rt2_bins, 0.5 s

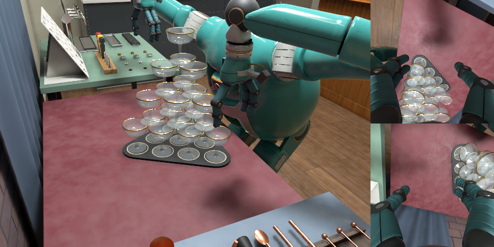R 320 -251 1032, 1 1 -100, -17 98 1, 92, tips 0 -55 145, 12 54 146, -12 53 147. L 344 273 947, -1 0 -100, 99 13 -1, 91, tips 0 55 145, 12 -54 147, -12 -54 147. Base. Camera 803 760 1290, -48 -73 -49, -84 54 1

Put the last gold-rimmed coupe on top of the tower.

0 128 128 127 128 128 128 68 128 128 128 128 128 128 128 128 128 128 128 128 128 128 128 68 128 128 128 128 128 128 128 128 128 128 128 128
